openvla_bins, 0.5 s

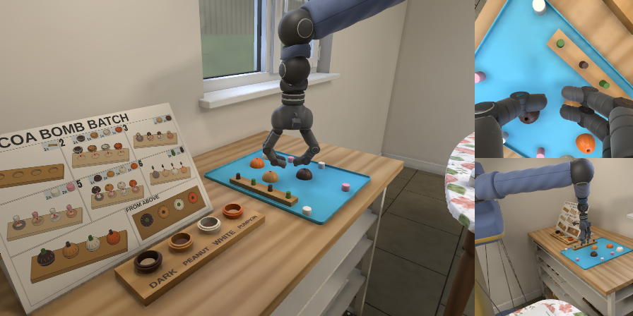R 150 19 852, 2 93 37, -100 -2 8, 18, tips 0 -21 159, 15 20 160, -15 20 160. Base. Camera 415, -1 -93 -37

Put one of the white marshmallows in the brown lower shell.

195 103 192 128 138 133 30 128 128 128 128 128 128 128 128 128 128 128 128
